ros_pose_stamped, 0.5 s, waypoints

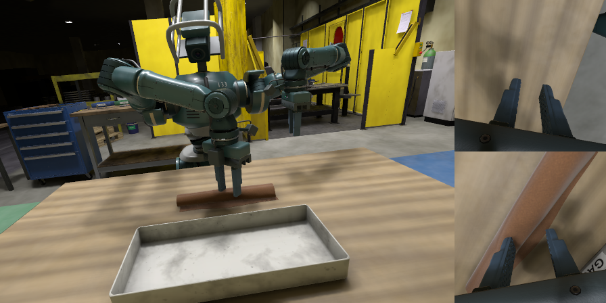R 511 -6 901, 1 0 -100, 77 64 0, 39. L 364 238 983, 0 0 -100, -99 10 0, 25. Base. Camera 1004 -79 1172, -93 14 -33, 18 98 -9
right_pose: {position: {x: 0.5108, y: -0.0063, z: 0.9015}, orientation: {x: 0.425, y: 0.905, z: 0.000, w: 0.004}}
right_gripper: {position: 0.0389}
left_pose: {position: {x: 0.3636, y: 0.2381, z: 0.9833}, orientation: {x: -0.671, y: 0.742, z: 0.000, w: 0.002}}
left_gripper: {position: 0.0246}
base: {forward: 0.0000, left: 0.0000, turn_left: 0.000}

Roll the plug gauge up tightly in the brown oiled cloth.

right_pose: {position: {x: 0.4626, y: -0.0019, z: 0.9020}, orientation: {x: 0.425, y: 0.905, z: 0.002, w: 0.005}}
right_gripper: {position: 0.0388}
left_pose: {position: {x: 0.3638, y: 0.2380, z: 0.9832}, orientation: {x: -0.671, y: 0.742, z: 0.000, w: 0.001}}
base: {forward: 0.0000, left: 0.0001, turn_left: 0.000}
